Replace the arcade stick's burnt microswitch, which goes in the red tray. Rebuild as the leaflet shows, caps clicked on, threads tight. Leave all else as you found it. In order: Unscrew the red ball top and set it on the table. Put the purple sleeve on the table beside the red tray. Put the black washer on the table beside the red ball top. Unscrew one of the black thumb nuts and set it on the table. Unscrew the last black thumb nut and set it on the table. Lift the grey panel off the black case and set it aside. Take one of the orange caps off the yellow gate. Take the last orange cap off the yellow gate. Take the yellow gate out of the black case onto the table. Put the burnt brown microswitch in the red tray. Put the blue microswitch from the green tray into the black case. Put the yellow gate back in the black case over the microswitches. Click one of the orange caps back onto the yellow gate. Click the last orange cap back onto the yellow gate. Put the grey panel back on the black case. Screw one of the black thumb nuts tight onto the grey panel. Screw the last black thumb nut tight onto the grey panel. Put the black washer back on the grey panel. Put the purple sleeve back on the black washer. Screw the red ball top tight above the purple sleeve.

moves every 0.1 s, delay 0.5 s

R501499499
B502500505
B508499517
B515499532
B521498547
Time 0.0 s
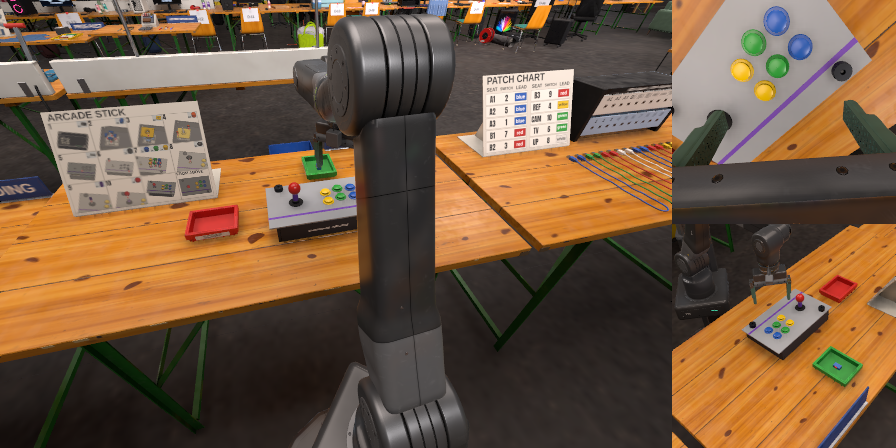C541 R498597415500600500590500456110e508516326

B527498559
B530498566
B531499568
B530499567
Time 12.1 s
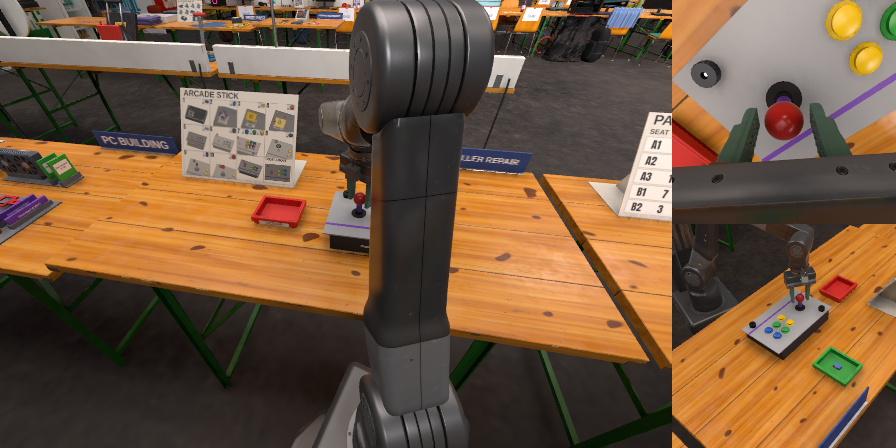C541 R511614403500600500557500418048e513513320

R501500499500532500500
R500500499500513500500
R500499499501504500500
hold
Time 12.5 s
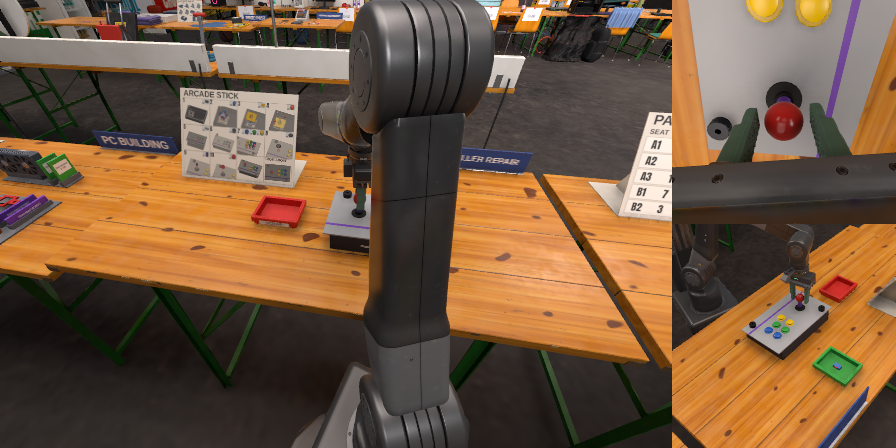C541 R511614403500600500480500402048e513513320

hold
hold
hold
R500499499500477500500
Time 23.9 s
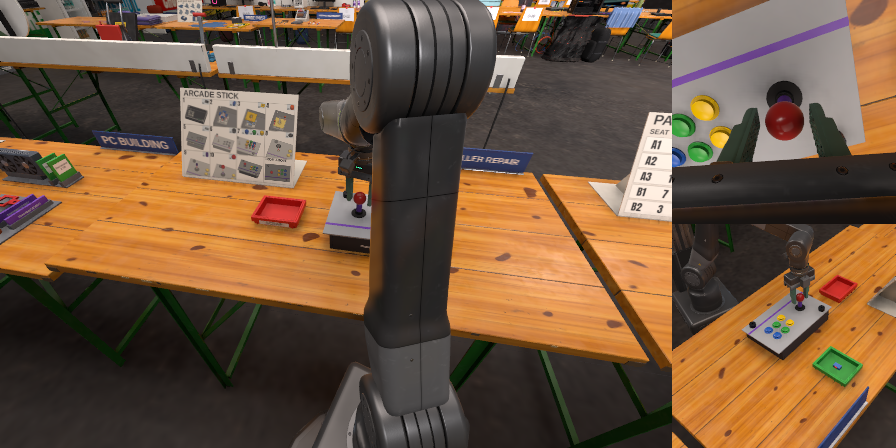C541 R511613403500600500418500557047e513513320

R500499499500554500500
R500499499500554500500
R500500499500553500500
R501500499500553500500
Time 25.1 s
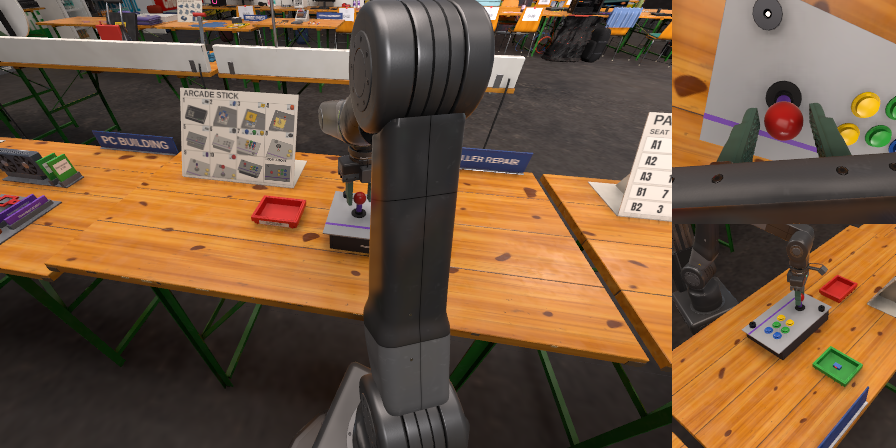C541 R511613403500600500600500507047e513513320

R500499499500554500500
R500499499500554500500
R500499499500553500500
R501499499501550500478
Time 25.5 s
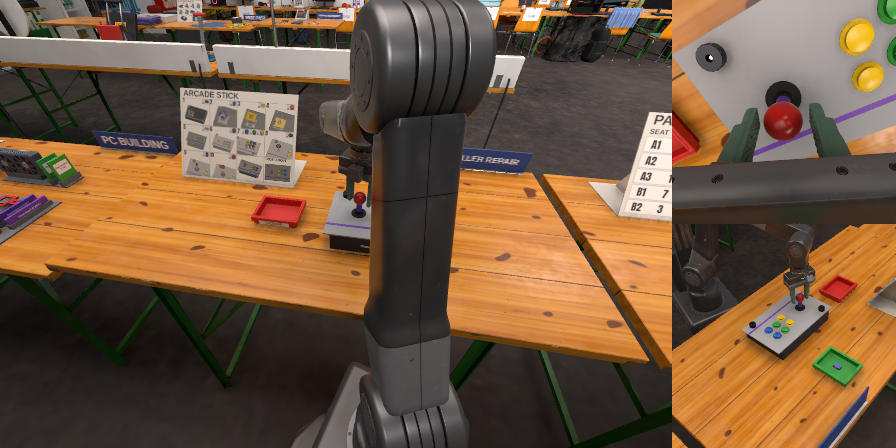C541 R511613403500600500573500432047e513513320

R501500499501533500500
R500499499500514500500
R500499499
hold
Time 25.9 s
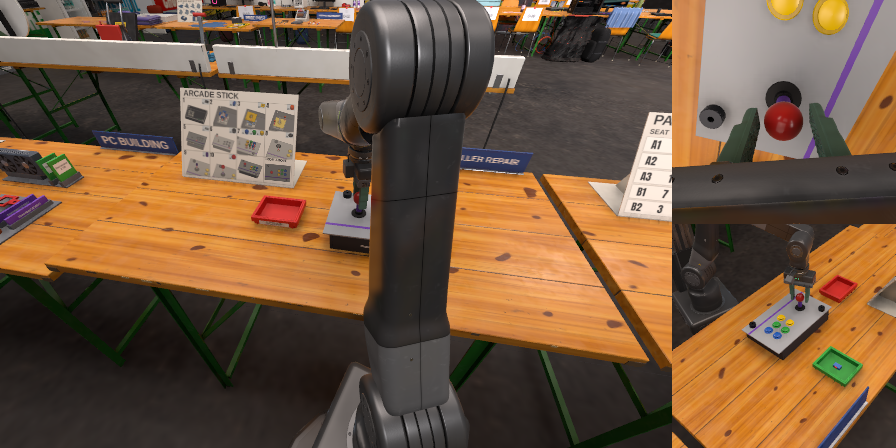C541 R511613403500600500500500400047e513513320

hold
hold
hold
hold
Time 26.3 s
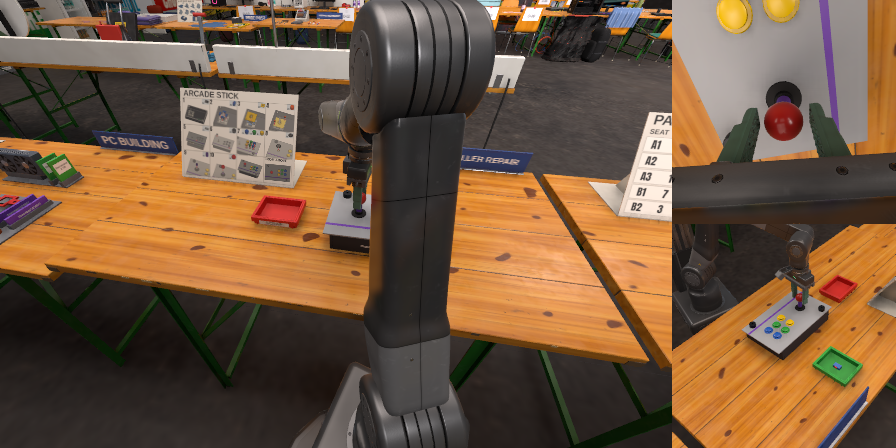C541 R511613403500600500470500405047e513513320

R501499499500479500500
R501499499500458500500
R501499499500450500500
R501499499500450500500
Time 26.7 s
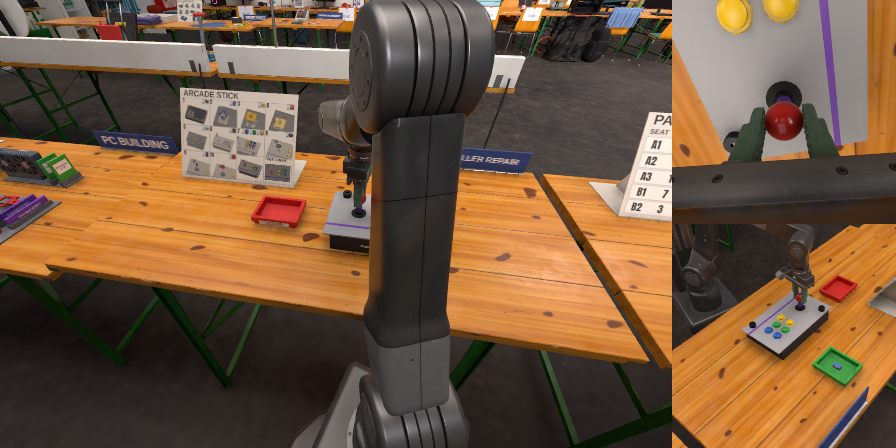C541 R511613403500600500470500405034e513513320

R501499499500450500500
R501499499500449500500
R501499499500449500500
R501499499500450500500
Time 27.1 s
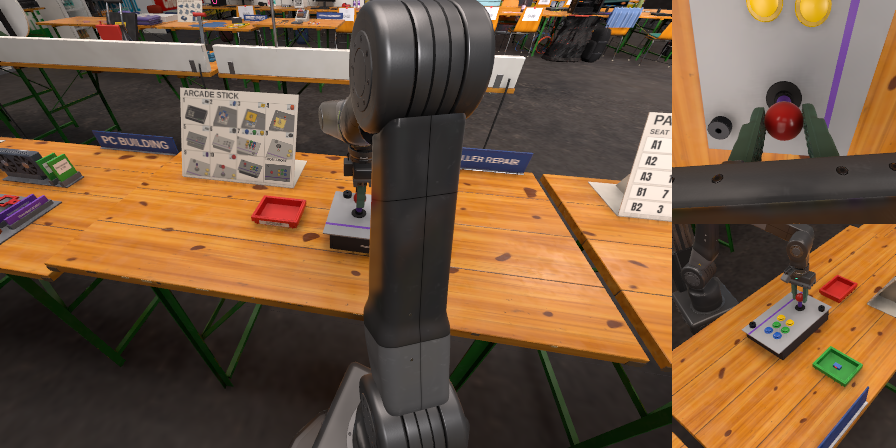C541 R511613403500600500520500402034e513513320

R501499499500450500500
R501499498500450500500
R501499498500450500500
R501499498500449500500
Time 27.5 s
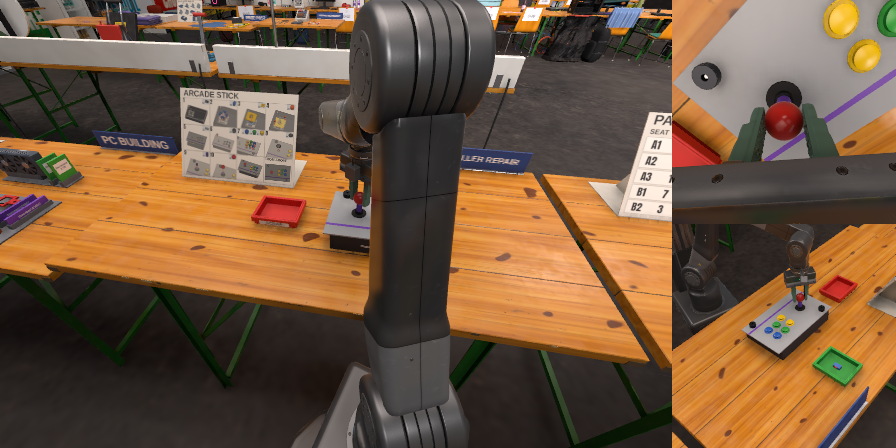C541 R511613403500600500582500443034e513513320

R501499499500449500500
R501499499500450500500
R501499499500450500500
R501499499500450500500
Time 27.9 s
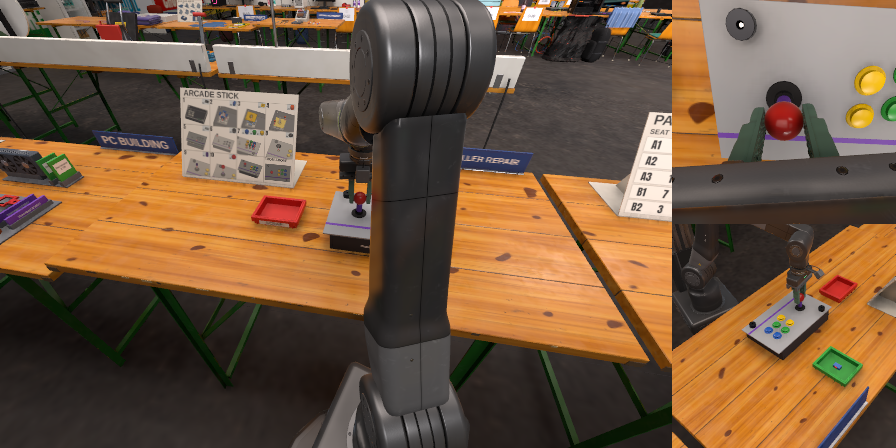C541 R511613403500600500599500516034e513513320

R501499499500449500500
R501499499500449500500
R501499499500450500500
R501500499500450500500
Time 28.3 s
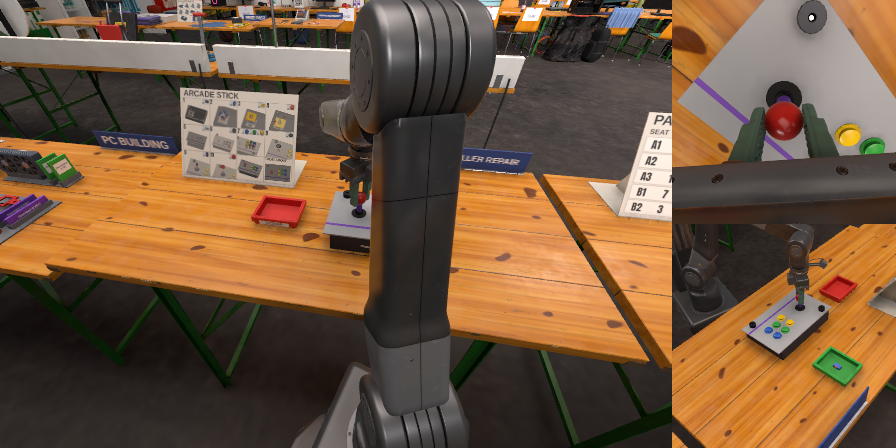C541 R511613403500600500560500580034e513513320

R500500499500450500500
R500499498501450500500
R500499498501449500500
R501499499500453500500
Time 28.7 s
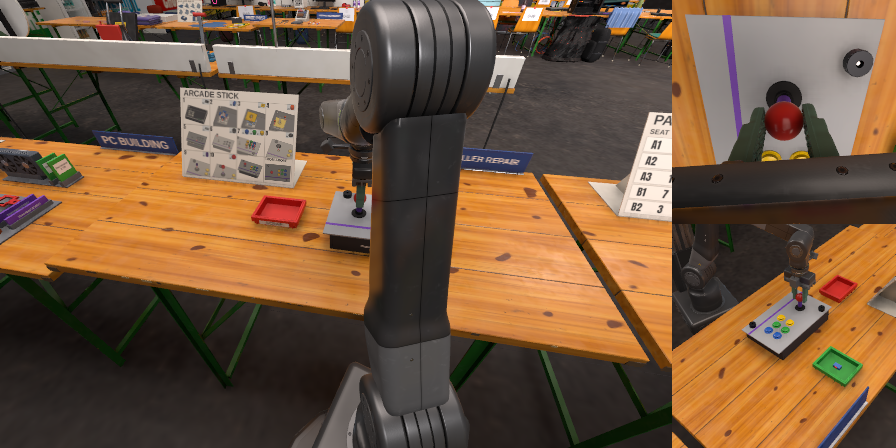C541 R511613403500600500488500599034e513513320

R501498499500471500500
R501496499500490500500
hold
R500498499
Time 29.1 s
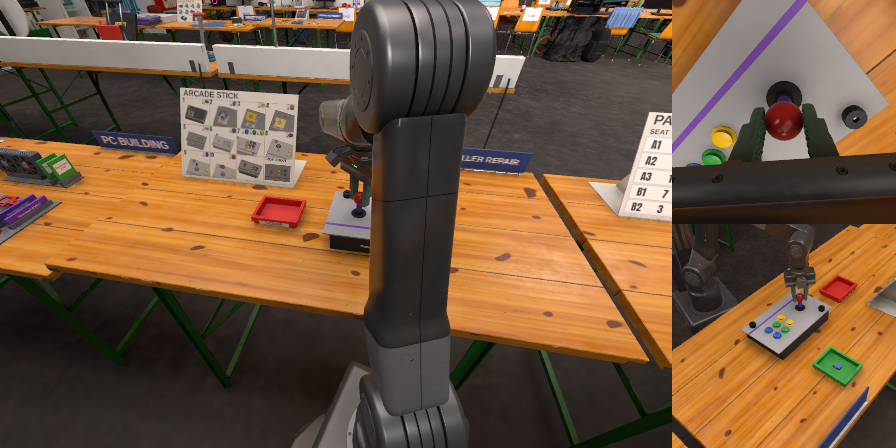C541 R511613403500600500422500563034e513513320

hold
hold
R500489497500501500500
R497481493500503500500
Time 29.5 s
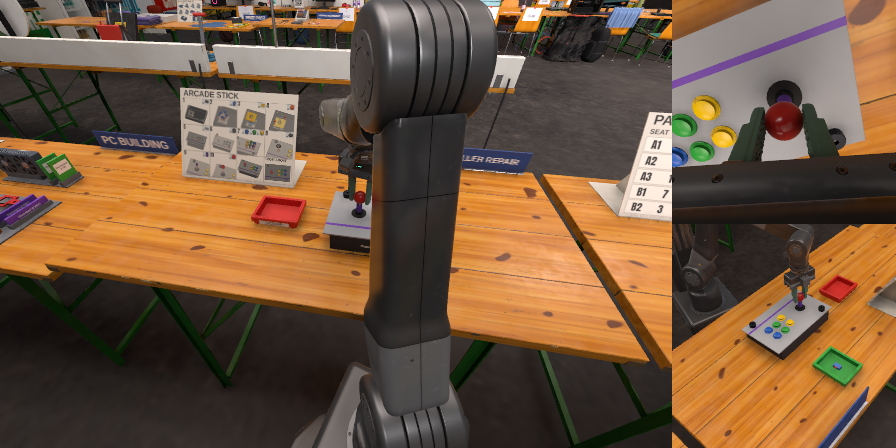C541 R511612403500600500409500541034e513513320

R491485482500511500500
R484495471500520500500
R478503462500526500500
R475508457500529500500
R475511455500530500500
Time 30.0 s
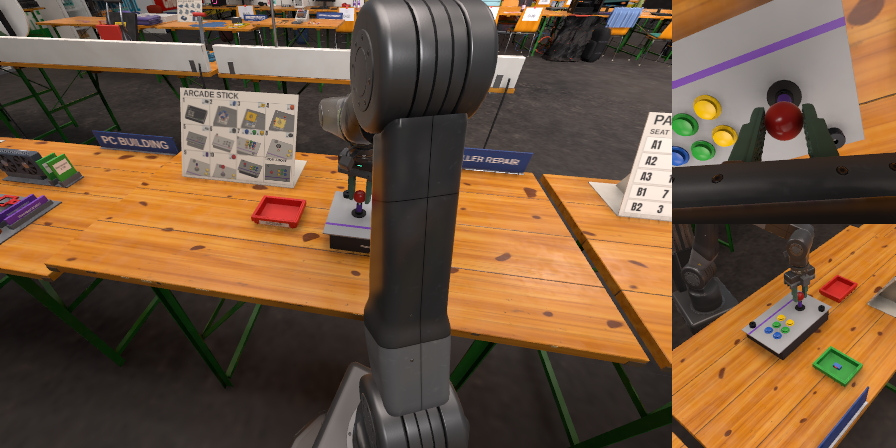C541 R511609402500600500409500542034e513512317

R475514456500530501500
R478519461500530501500
R482523468500527501500
R487528478499517501500
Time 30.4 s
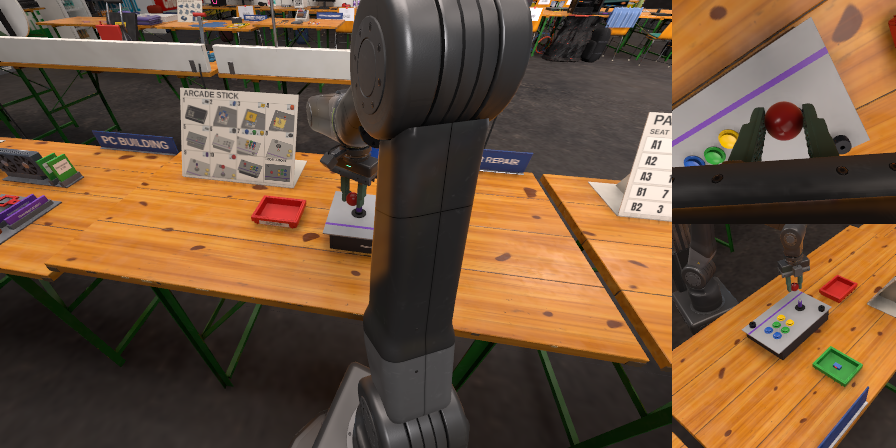C541 R503608389500600500427500568034e513508305

R492530487
R497531494500501500500
R500529497
R501523499
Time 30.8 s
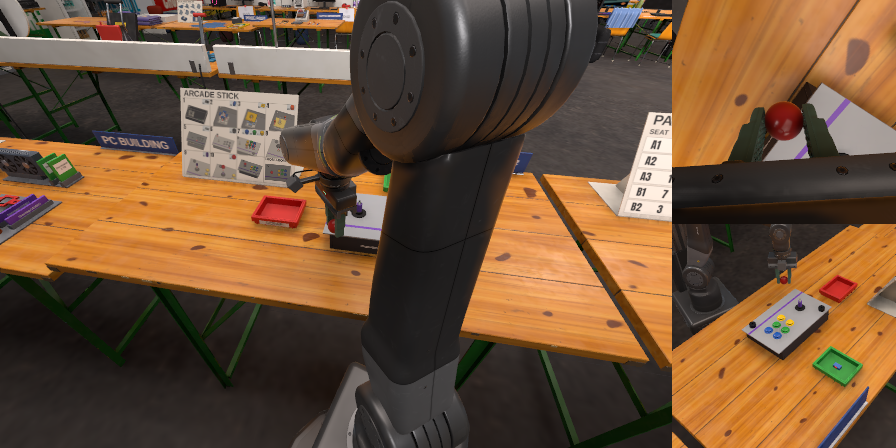C541 R493616371500600501464499593034e513507296

R501516500
R501512500
R500510499500500500516
R500506499
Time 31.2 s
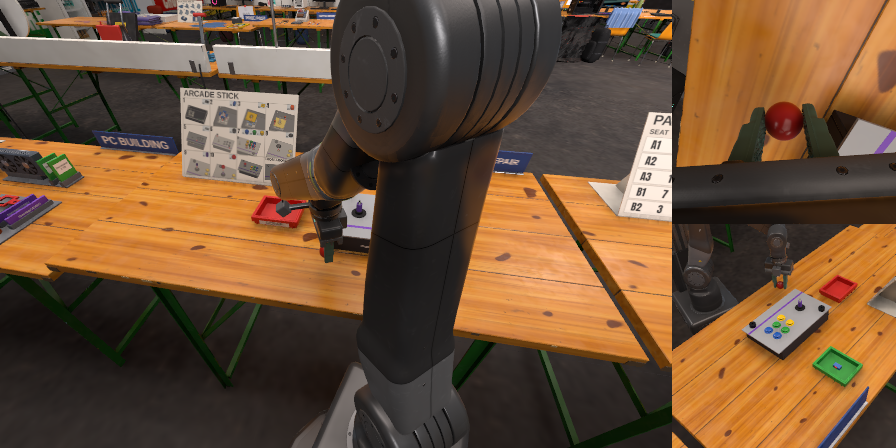C541 R490629366500600500474500596034e509508302

hold
hold
hold
hold
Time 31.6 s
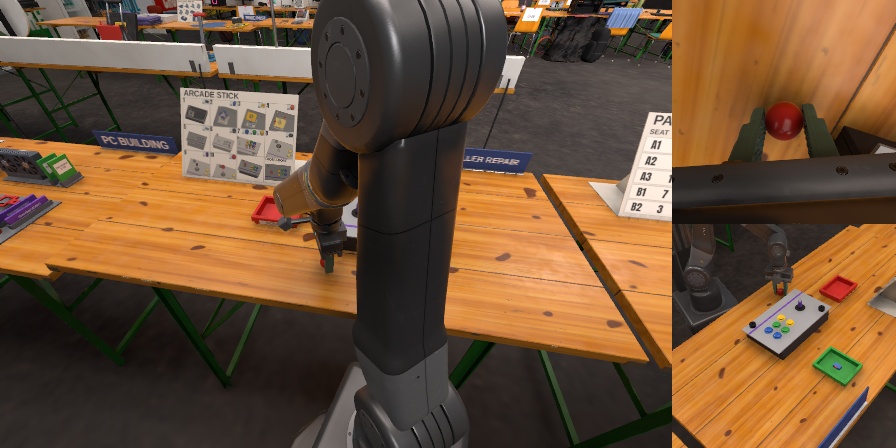C541 R490636366500600500474500596034e506510306

hold
hold
R501489499
R501478499
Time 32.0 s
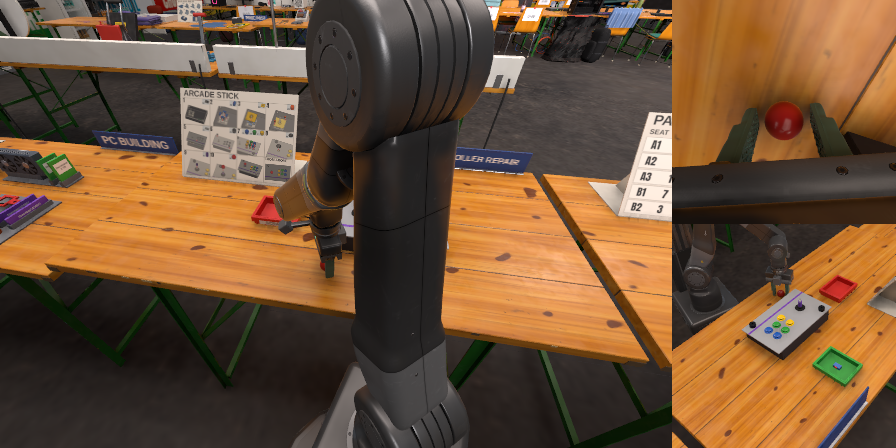C541 R490637366500600500474500596050e506510307

R501473500
R501471501500500500480
R504466506500501500500
R508462513500502500500
R515466523500507500500
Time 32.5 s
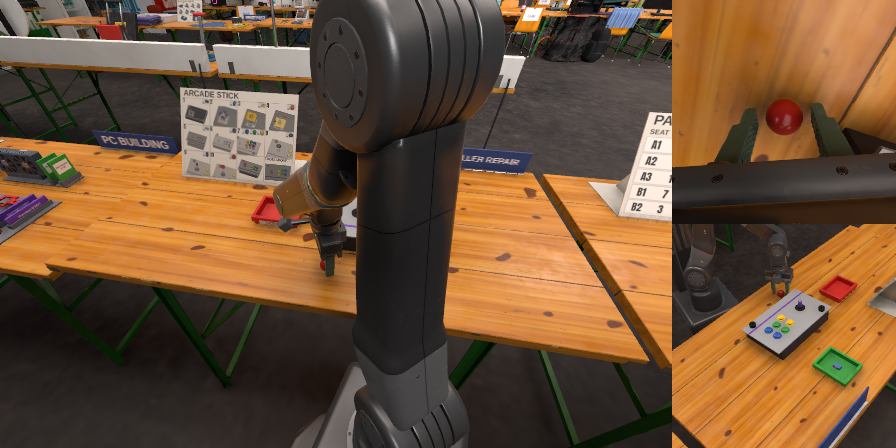C541 R490633366500600500474500596050e508509303

R520474532500512500500
R523481538500514500500
R524485540500514500500
R525487541500514500500
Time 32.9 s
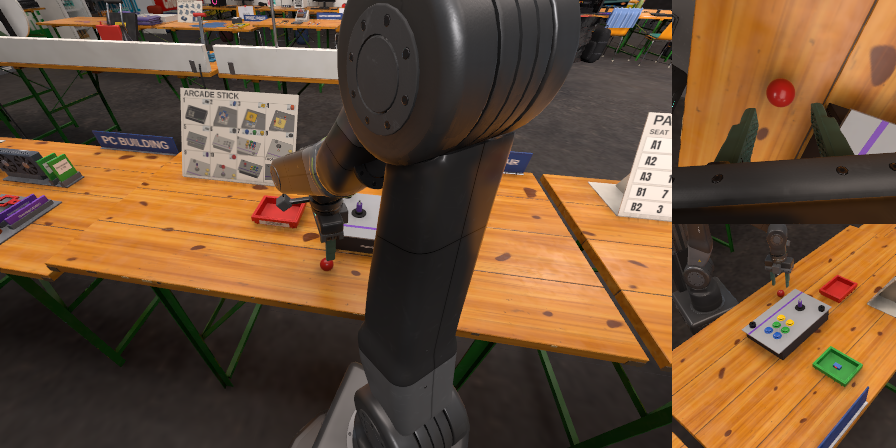C541 R491618369500600500475500597035e513507296

R525488540500513499500
R522492535500512499500
R517498528500510500500
R511507517501506500500
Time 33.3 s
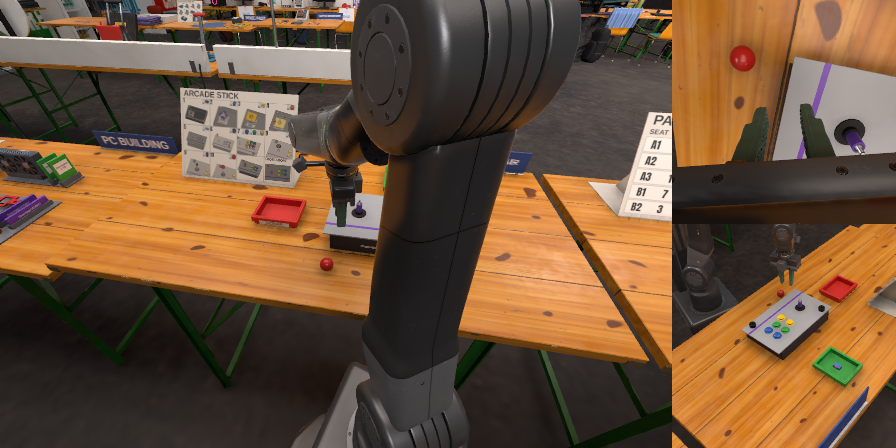C541 R501609385499600500495500600030e513508303

R506513508
R502509502
hold
hold
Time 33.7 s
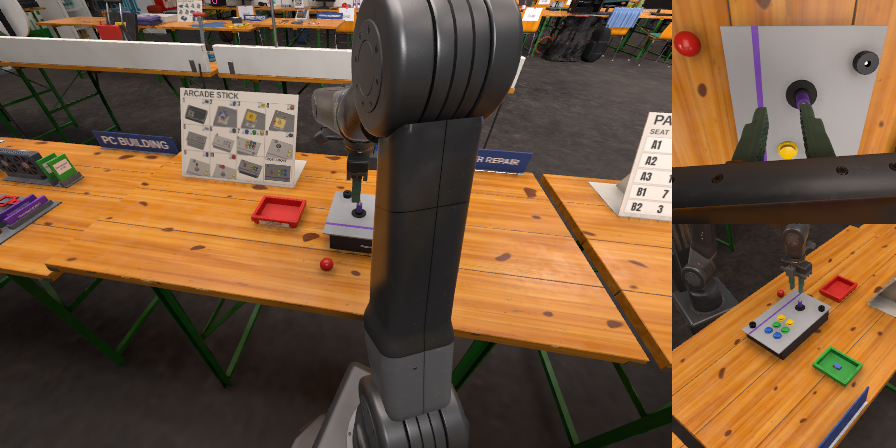C541 R510606401500600499513501599030e513511315

hold
R501508499
R501516499
R501517499
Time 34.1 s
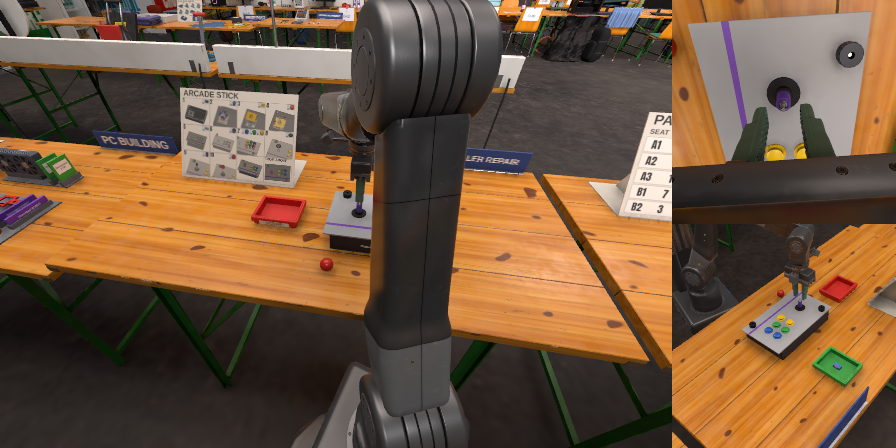C541 R511609403500600500514500599030e513513318

R500513499
R500511498
R500510498
R501505499
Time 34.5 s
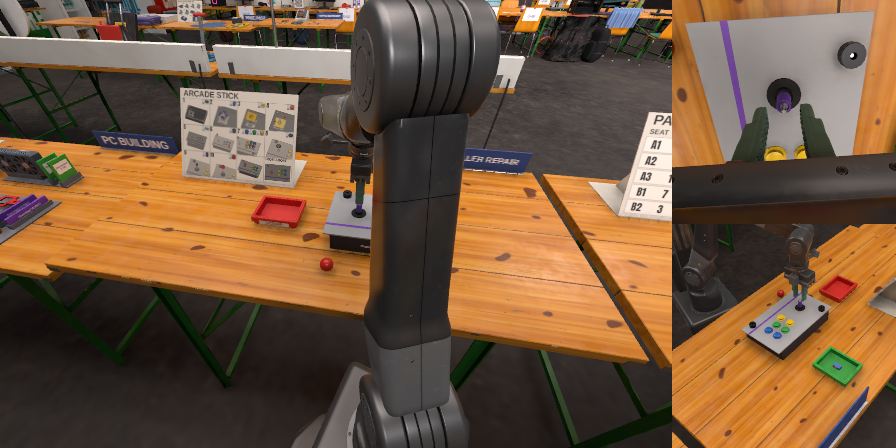C541 R511613403500600500514500599030e513513320

hold
hold
R500499499500500500479
hold
